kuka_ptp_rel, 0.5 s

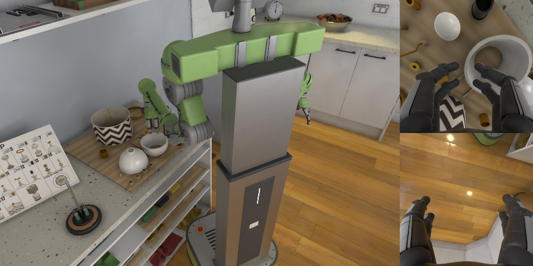R joints 66 -15 49 76 55 -141 -57, 233 -543 805, 0 0 -100, 71 71 0, 126, tips 18 -74 147, 18 74 147, -18 74 147, -18 -74 147. L joints 8 -27 70 70 119 149 92, 438 246 860, 0 0 -100, -94 34 0, 26, tips 18 21 147, 18 -21 147, -18 -21 147, -18 21 147. Torso joints 687. Base. Camera -746 500 1734, 73 -32 -61, -42 -91 -3

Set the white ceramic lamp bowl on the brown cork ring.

L: PTP_REL {A1 -0.19, A2 2.43, A3 -7.61, A4 2.51, A5 4.39, A6 -5.61, A7 4.60}
